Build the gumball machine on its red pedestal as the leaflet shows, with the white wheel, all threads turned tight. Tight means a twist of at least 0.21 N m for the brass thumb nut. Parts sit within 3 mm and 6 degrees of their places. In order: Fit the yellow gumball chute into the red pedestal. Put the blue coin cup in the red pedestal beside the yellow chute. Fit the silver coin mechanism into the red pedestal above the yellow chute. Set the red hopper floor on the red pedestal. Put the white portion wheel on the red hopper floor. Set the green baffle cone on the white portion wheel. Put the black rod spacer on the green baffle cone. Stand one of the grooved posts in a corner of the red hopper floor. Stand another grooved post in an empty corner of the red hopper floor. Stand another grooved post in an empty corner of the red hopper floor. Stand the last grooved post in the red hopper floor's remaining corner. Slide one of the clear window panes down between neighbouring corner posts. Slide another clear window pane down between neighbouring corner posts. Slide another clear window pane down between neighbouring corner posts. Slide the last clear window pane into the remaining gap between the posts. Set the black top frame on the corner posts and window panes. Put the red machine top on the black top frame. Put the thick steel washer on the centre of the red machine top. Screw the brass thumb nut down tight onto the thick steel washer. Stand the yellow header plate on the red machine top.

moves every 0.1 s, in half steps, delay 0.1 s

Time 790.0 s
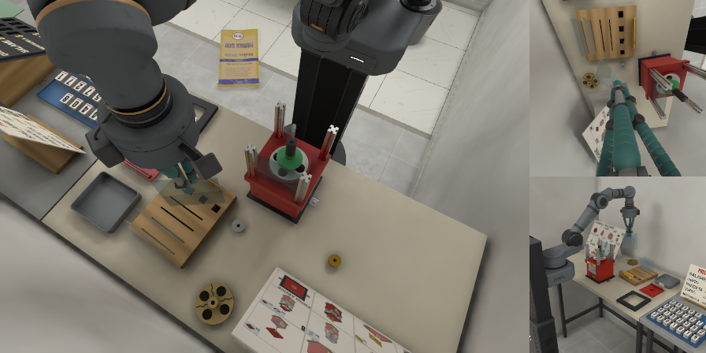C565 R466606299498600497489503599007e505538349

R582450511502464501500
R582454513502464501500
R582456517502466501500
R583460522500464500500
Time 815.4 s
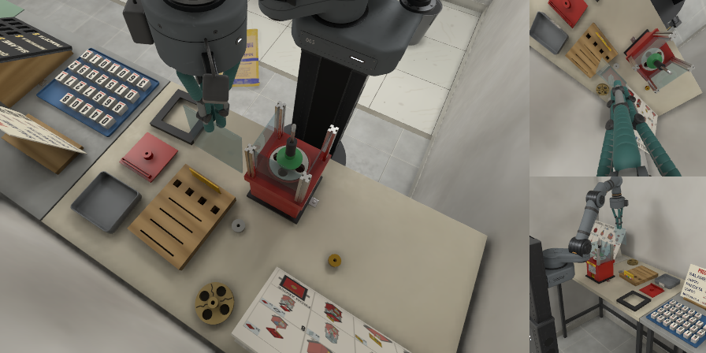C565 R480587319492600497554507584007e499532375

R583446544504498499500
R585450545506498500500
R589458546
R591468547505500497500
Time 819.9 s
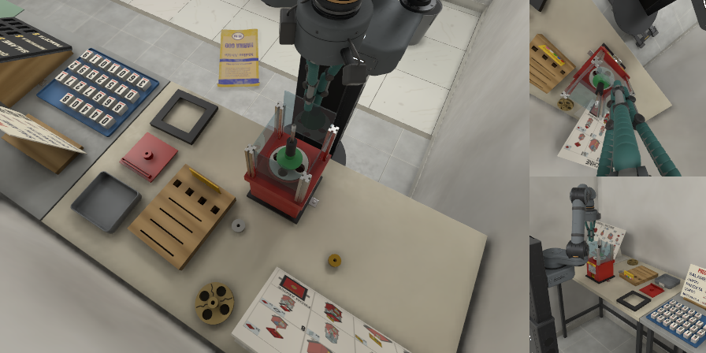C565 R519612340498600501551500586007e511527396

R501548498
R500532500
R502518501
R500508500
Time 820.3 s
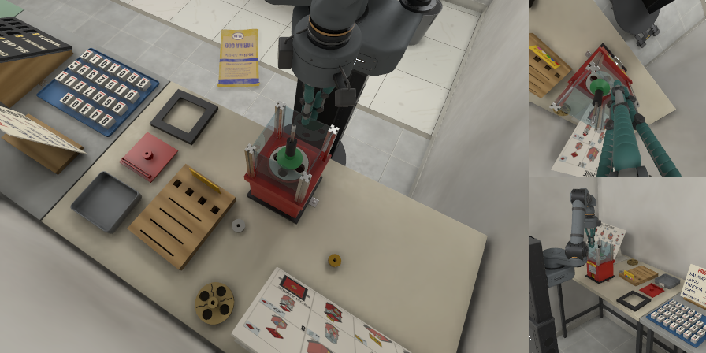C565 R519620340499600501551500586007e512529395

hold
R500500500
hold
R500500500500500500511
hold
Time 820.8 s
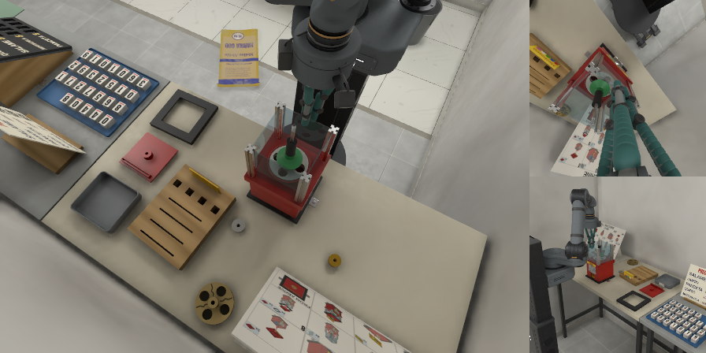C565 R519621340499600501551500586007e512529395

hold
hold
R500496500
R500476500
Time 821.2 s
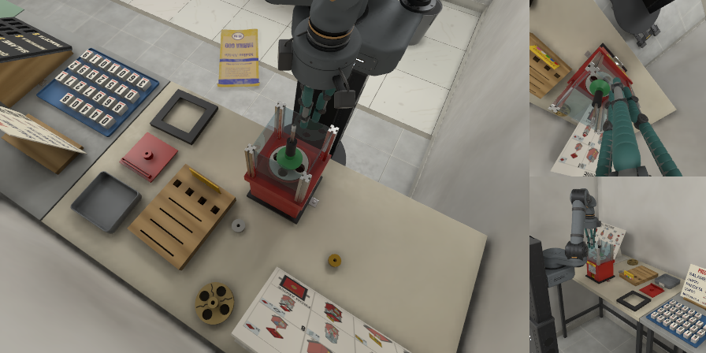C565 R519621340499600501551500586018e512529395

R498454501500500500538
R489440509
R476440520
R451466542
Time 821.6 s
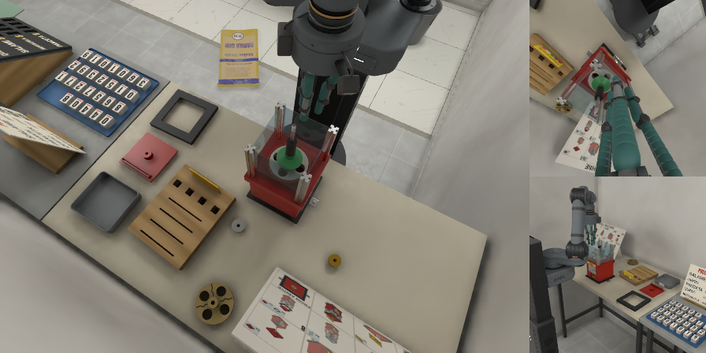C565 R517610341499600500551500586033e510526399

R427494560500498500500
R418516568
R420530569
R424538564
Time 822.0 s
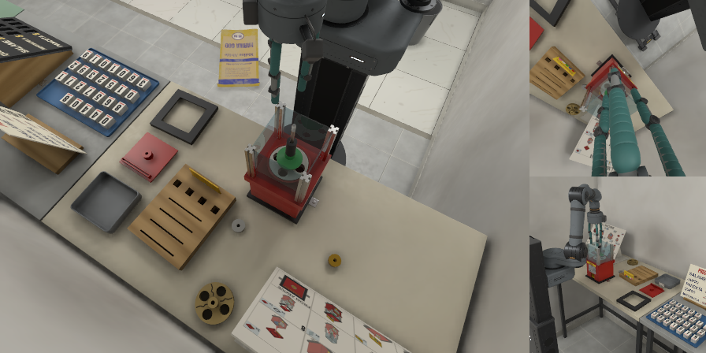C565 R502610354499600500551501586056e505523413

R424542562502498501500
R424546562
R426548564500500500500
R426548562
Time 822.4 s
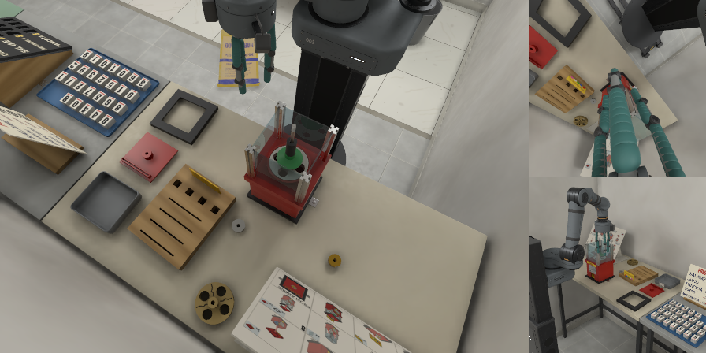C565 R485620368499600500550500587056e502523420

R429550561500498500500
R429554559e472516511
R428556556e469522508
R430556557
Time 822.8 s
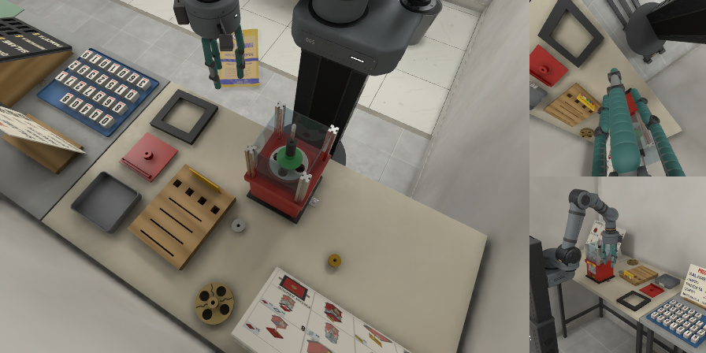C565 R466633383500600500549500587056e496527423

R430558557499498502500
R433562554
R435566552e441524494
R438570551e436526492
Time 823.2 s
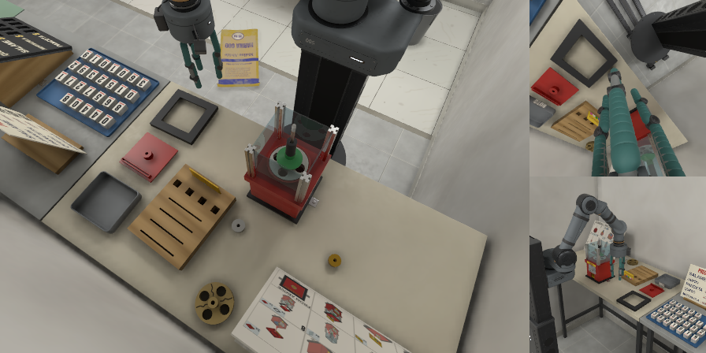C565 R453645395500600500548500588056e484532423

R441576546499498502500
R452578536
R463576527
R480564513e456538486
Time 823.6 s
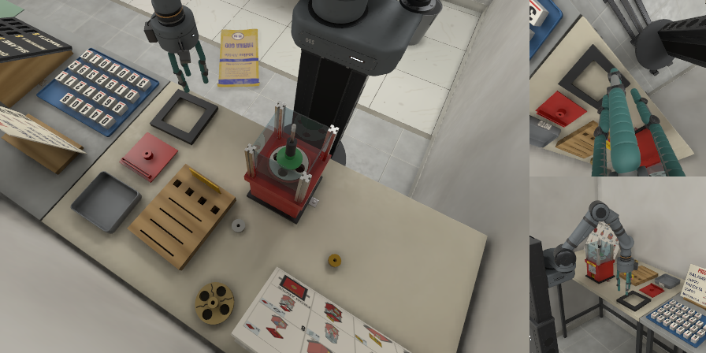C565 R442663404501600500547500588056e470542422

R493546502
R499522498
hold
R502500501500500500500
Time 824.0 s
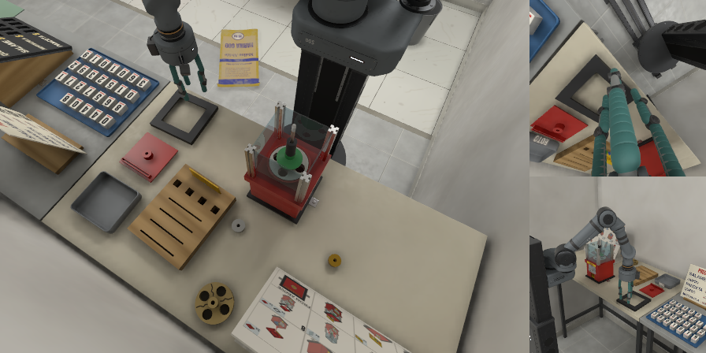C565 R440671406500600500548500588056e466546420

hold
R499500498
hold
hold
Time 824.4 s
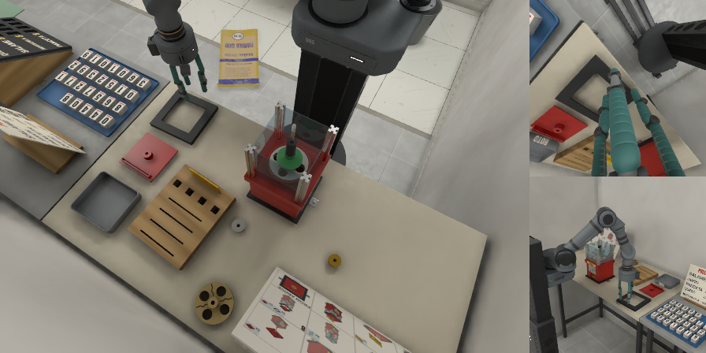C565 R440671405500600500547500588056e466546419

hold
R502514499
R505528497
R503538497
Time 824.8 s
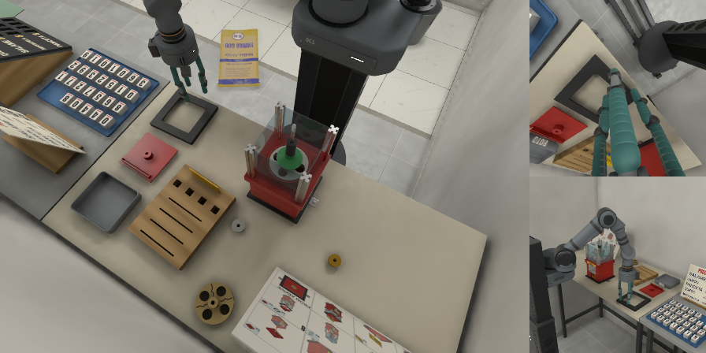C565 R440675405500600500548500588056e465548418

R501540498
R500534500
R500524500
R500512500
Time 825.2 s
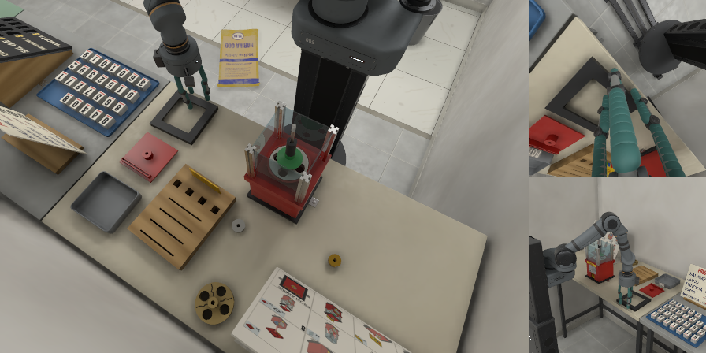C565 R440682405500600500548500588056e461553416

hold
hold
R500500500500500500460
R500500500500500500460
R500500500500500500460
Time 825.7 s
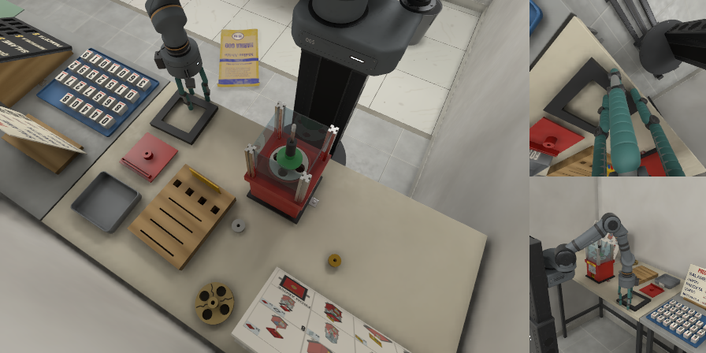C565 R440682405500600500548500588050e461554416

R500500500500500500460
R500500500500500500460
R500500500500500500490
R500500500500500500490
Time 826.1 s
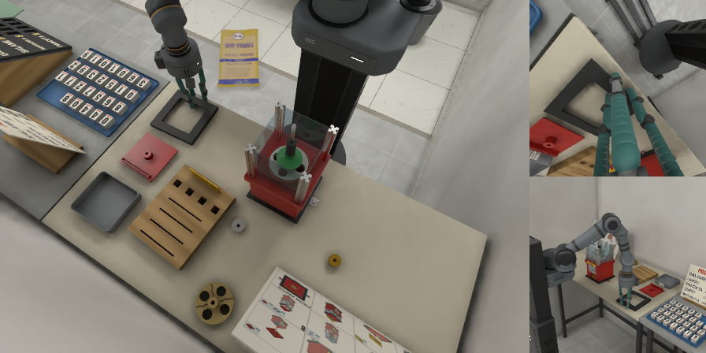C565 R440682405500600500548500588039e461554416

R500500500500500500490
hold
hold
R500476500
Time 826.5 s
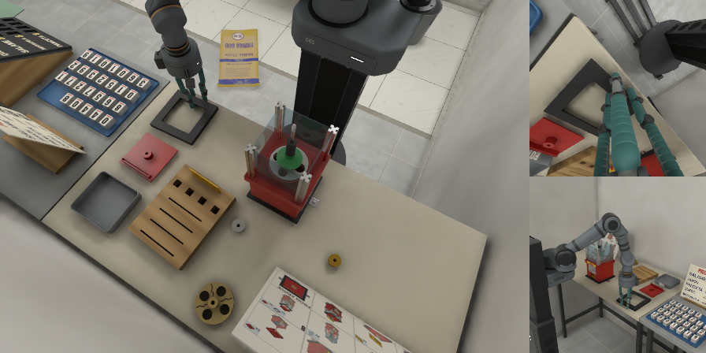C565 R440682405500600500548500588038e461554416

R502448499
R508424494
R515408490500502500500
R526402480
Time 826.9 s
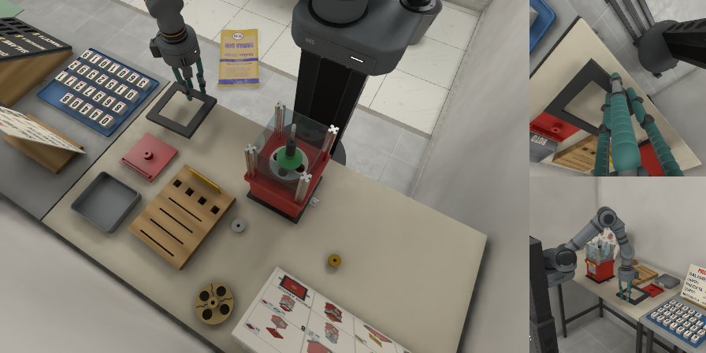C565 R442666404499600500548500588038e469542419

R535404472
R543408466
R550412462501502498500
R556418458
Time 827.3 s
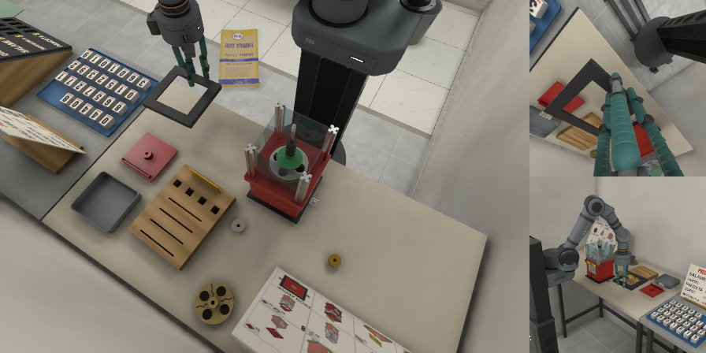C565 R451645397499600500549500587038e484529422

R559422454
R561426453
R564430450
R567434446
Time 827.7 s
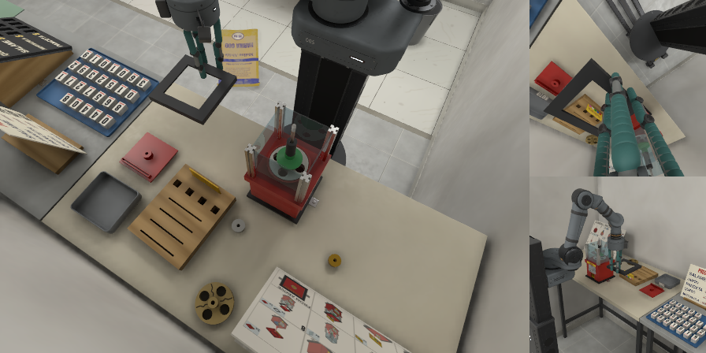C565 R464629386499600500549500587038e497523424

R569436447501502498500
R570438445
R570440443
R573442442498500499500
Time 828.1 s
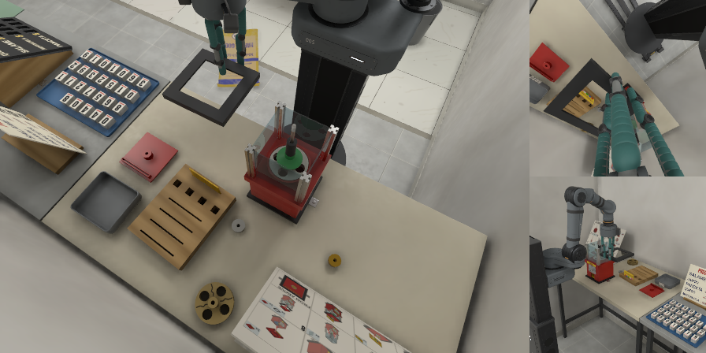C565 R482613373500600500550500587038e504521425

R573446442
R575448440
R576452438501502498500
R578456439
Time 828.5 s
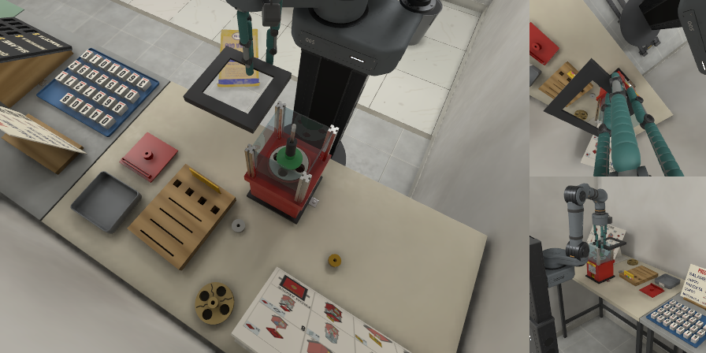C565 R497603361500600500551500586038e505521419

R578458439
R580462438498500499500
R580472438
R575490440
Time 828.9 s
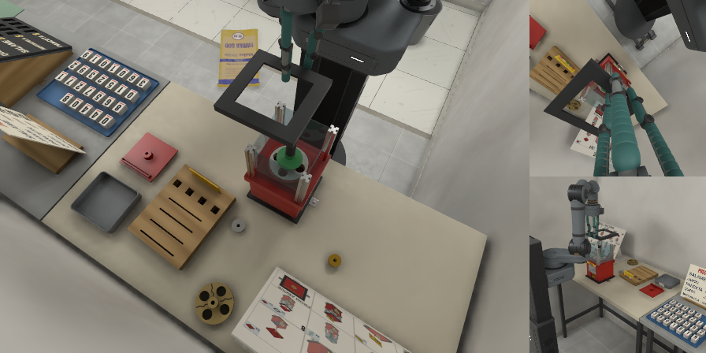C565 R517594346500600500551500586038e508521406

R567508448
R545522467e510512463
R521530485
R504520499497502497500
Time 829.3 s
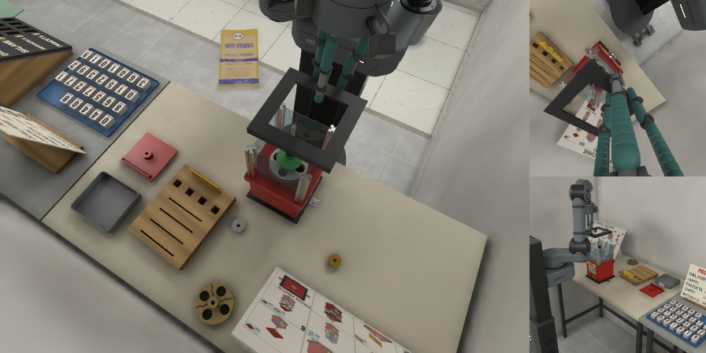C565 R525599339499600501551500586038e512523396

R498506499
hold
hold
hold
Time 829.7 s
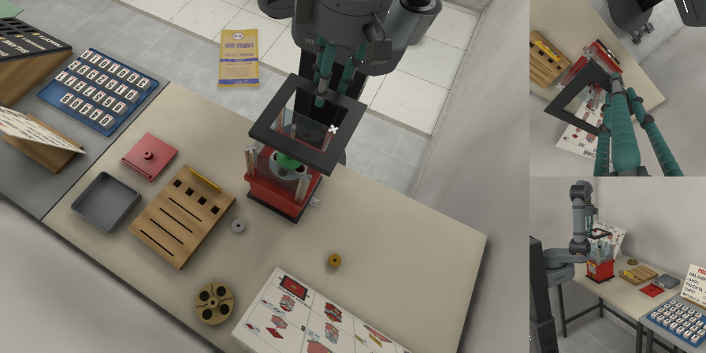C565 R525600339501600500552500586038e511523397

hold
hold
hold
hold
R491514502501500498500
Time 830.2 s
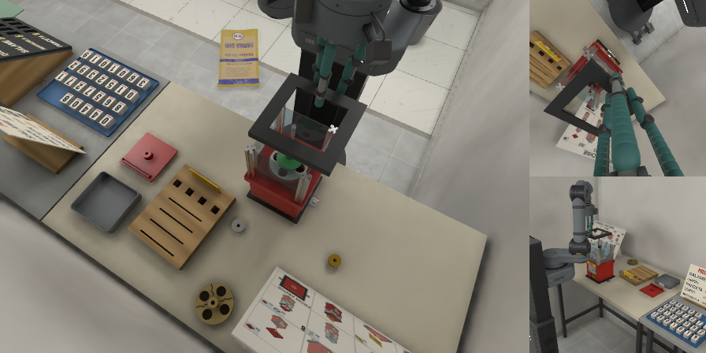C565 R525600339501600500552500586038e511523397

R482528505503500497500
R477538506504500493500
R476542506504500493500
R478534504504500495500
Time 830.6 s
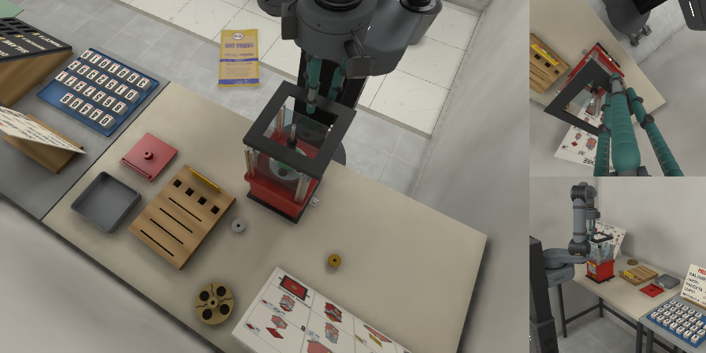C565 R520608340505600503551495586038e509524396

R484524504501500496500
R493516502
R498512501500500500500
R502510501
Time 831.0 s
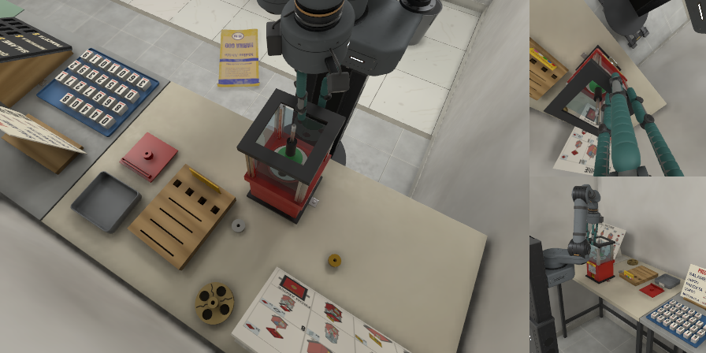C565 R518612341507600504551493586038e508525395

R502508499
R505504497
R507502496
R507504496
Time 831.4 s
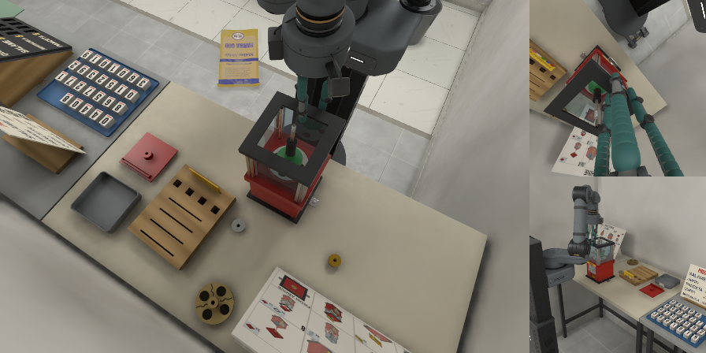C565 R519614341507600504551493586038e509525394

R502508499499500502500
R498506508
R496502513
R499504512496500501500
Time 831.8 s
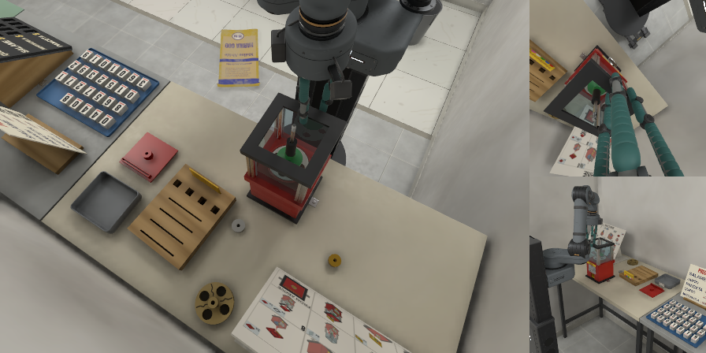C565 R519615342506600504551493586038e509525395

R501506504493500502500
R506504500495500503500
R510502494
R507504496499500504500
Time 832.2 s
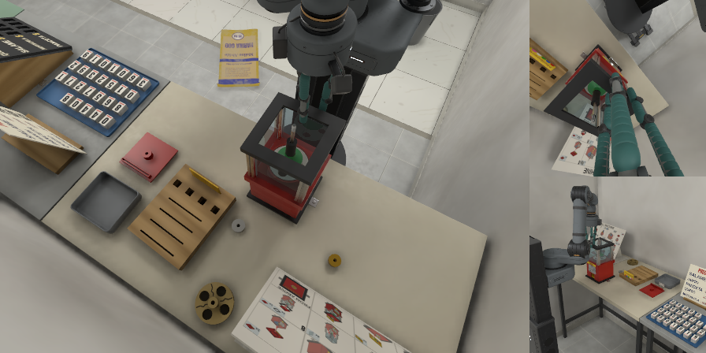C565 R520616342505600501551497586038e509525397

R502506499498500506500
R498508499498498506500
R494510498496498505500
R496508499
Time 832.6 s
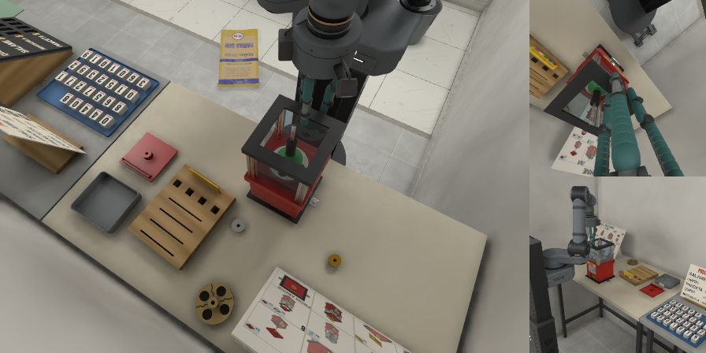C565 R520619341500600499551501586038e510525397

R498504499
hold
hold
R500502500502502501512
hold
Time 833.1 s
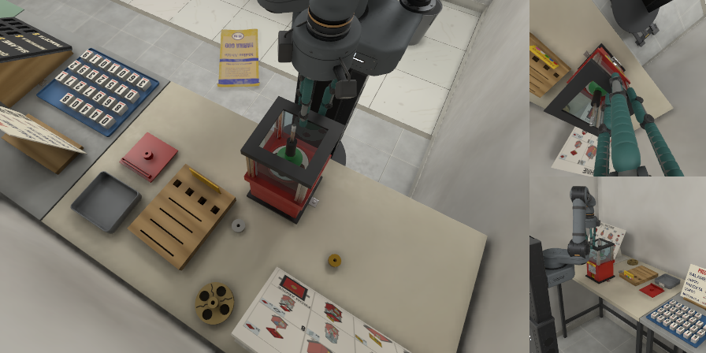C565 R520619341500600499551500586038e510525396

hold
hold
hold
hold
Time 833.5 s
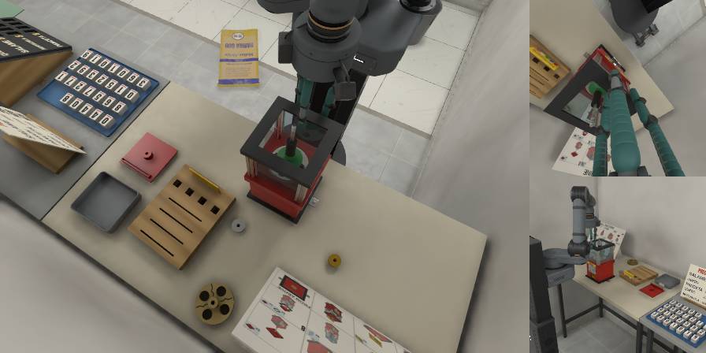C565 R520619341500600500552500586050e510525396

hold
hold
R500478500
R498454501500500500496
R485442502
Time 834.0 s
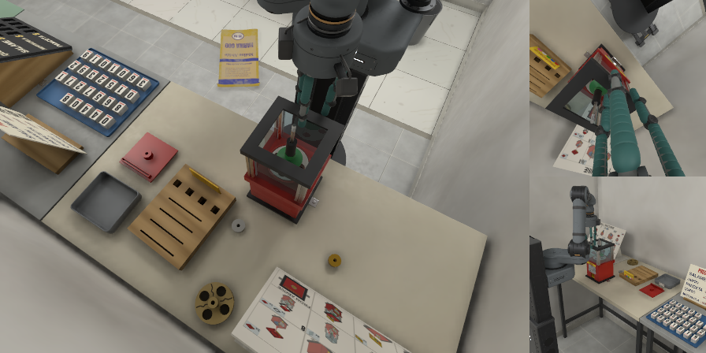C565 R519612342500600500552500586047e510524398

R468442503500500500500
R438464505
R410492508
R397514510
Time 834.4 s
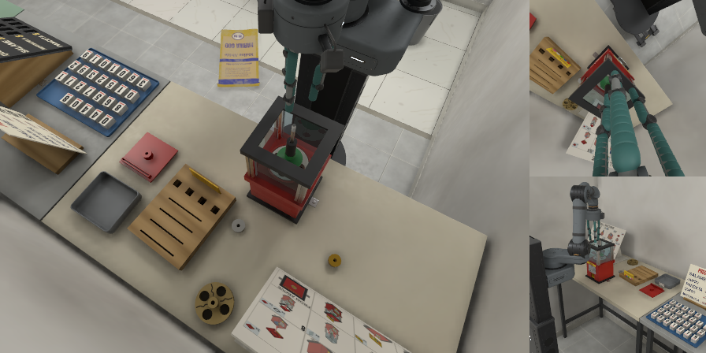C565 R504606343500600500552500586046e506523402

R397526510
R401532511
R404536510
R404538508499502502500
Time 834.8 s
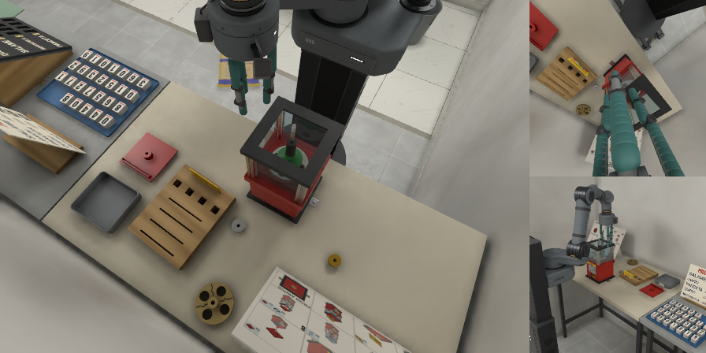C565 R484613345501600500552500586046e500525401

R404542508
R404544510
R406544509e452528484
R406546509e449534483
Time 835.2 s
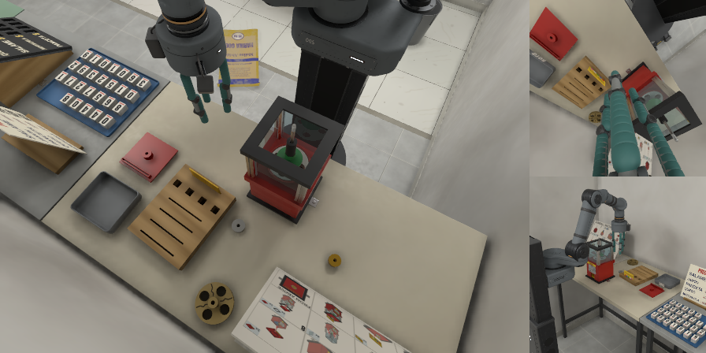C565 R463622347501600500552500585046e490530397

R408550509
R409552507499502502500
R409552505
R411554506
